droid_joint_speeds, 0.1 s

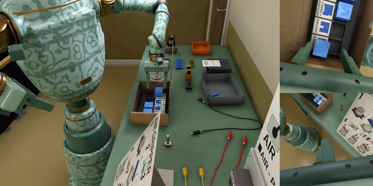R joints 66 60 -36 96 -110 122 -94, 452 -286 333, 0 62 -79, 100 1 0, 0. L joints 61 70 -86 127 -135 66 -14, 361 242 68, 17 -28 -95, -83 -55 1, 70. Torso joints 392. Base. Camera 906 -416 642, -58 57 -58, 74 67 -7

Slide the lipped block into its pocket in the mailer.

[0.00, 0.00, 0.00, -0.01, 0.00, 0.00, -0.01, 1.00, -0.12, -0.07, -0.03, -0.11, -0.09, -0.12, 0.04, 0.37, 0.000, 0.000, 0.000, 0.00]
